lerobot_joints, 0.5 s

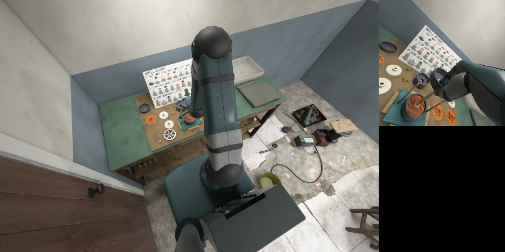R joints 12 39 136 -47 0, 522 -83 246, 24 -5 -97, 95 -20 25, 1, tips 15 37 124, 17 53 125, 4 54 125. Torso joints 877. Base. Head -24 60. Camera 1 144 983, 46 -21 -86, -41 -91 0
{"j1.pos": 11.9, "j2.pos": 39.1, "j3.pos": 136.2, "j4.pos": -46.5, "j5.pos": 0.1, "grip.pos": 2, "thumb_x.pos": 14.8, "thumb_y.pos": 37.2, "thumb_z.pos": 124.1, "index_x.pos": 17.1, "index_y.pos": 53.5, "index_z.pos": 125.3, "middle_x.pos": 3.8, "middle_y.pos": 53.9, "middle_z.pos": 124.7, "t1.pos": 877.4, "forward.pos": 0.0, "left.pos": 0.0, "turn_left.pos": 0.0, "pan.pos": -24.4, "tilt.pos": 59.7}

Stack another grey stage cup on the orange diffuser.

{"j1.pos": 13.6, "j2.pos": 38.7, "j3.pos": 137.7, "j4.pos": -47.3, "j5.pos": 0.0, "grip.pos": 0, "thumb_x.pos": 15.8, "thumb_y.pos": 57.2, "thumb_z.pos": 116.1, "index_x.pos": 19.3, "index_y.pos": 37.9, "index_z.pos": 118.6, "middle_x.pos": 4.2, "middle_y.pos": 48.6, "middle_z.pos": 122.1, "t1.pos": 877.4, "forward.pos": 0.1, "left.pos": 0.0, "turn_left.pos": 0.0, "pan.pos": -24.4, "tilt.pos": 59.6}
